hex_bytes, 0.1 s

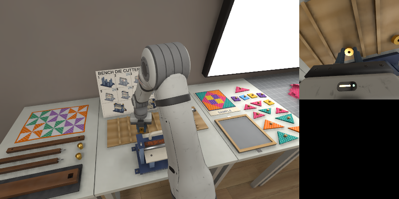R -45 666 535, 0 100 1, 100 0 1, 26. Base. Camera 1500, 0 63 77, 100 0 0

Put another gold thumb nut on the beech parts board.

800800808800800800FF8800800800
